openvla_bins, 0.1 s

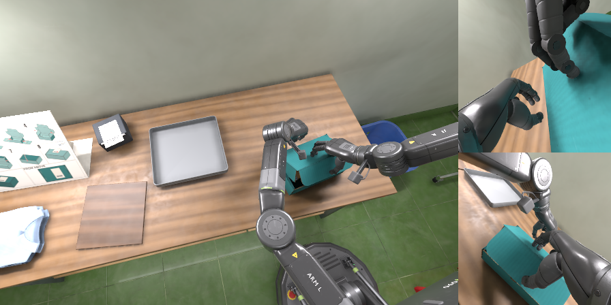R 326 33 814, -10 44 89, -60 -74 30, 68, tips 15 5 125, 24 88 125, 7 88 125, -10 41 64, -21 39 58. L 262 -51 937, 11 33 94, -77 62 -13, 23, tips 15 -28 124, 23 -66 125, 6 -65 125, -10 -40 66, -21 -39 60. Base. Camera 910, -3 -43 -90

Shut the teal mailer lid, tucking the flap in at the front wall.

128 128 129 128 128 128 175 128 130 128 128 128 128 128 127 128 128 128 128 128 128 128 129 132 131 128 128 128 60 128 128 128 128 128 128 128 128 128 128 128 128 128 128 128 128 128 128
